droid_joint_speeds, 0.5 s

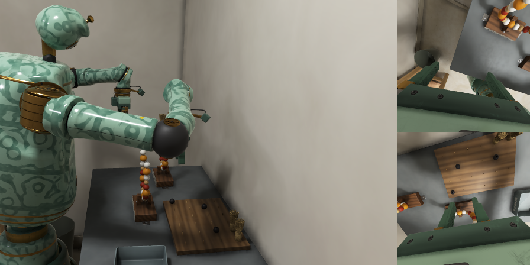R joints 90 33 -73 110 127 -128 127, 473 -125 208, 7 0 -100, -12 -99 -1, 39. L joints 81 80 -63 133 135 -121 95, 360 333 214, 0 -1 -100, 1 -100 1, 110. Torso joints 276. Base. Camera 123 -1173 583, 35 90 -25, 94 -35 6

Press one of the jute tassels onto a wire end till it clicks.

[-0.41, 0.22, 0.36, -0.38, -0.50, 0.11, -0.82, 0.65, 0.00, 0.00, 0.00, 0.00, 0.00, 0.00, 0.00, 0.00, 0.000, 0.000, 0.000, 0.000]
